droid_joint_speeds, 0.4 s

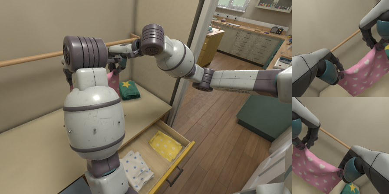R joints 64 22 -50 113 20 -96 53, 707 25 1188, 25 4 -97, 97 5 26, 0, tips 21 52 151, 26 72 153, 6 72 153. L joints 43 16 -7 118 18 -98 9, 709 206 1190, 25 0 -97, -96 12 -25, 0, tips 24 -54 151, 32 -72 154, 6 -70 153. Torso joints 563. Base. Camera 226 414 1526, 46 -64 -61, -75 -65 12

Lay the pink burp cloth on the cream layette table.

[-0.16, 0.18, 0.00, 0.20, 0.02, 0.01, 0.04, 1.00, 0.000, 0.000, 0.000, 0.000, 0.000, 0.000, 0.000, 0.000, 0.000, -0.17, -0.05, -0.11, 0.15, -0.11, -0.04, 0.10, 1.00, 0.000, 0.000, 0.000, 0.000, 0.000, 0.000, 0.000, 0.000, 0.000, 0.001, 0.000, 0.000, 0.000]
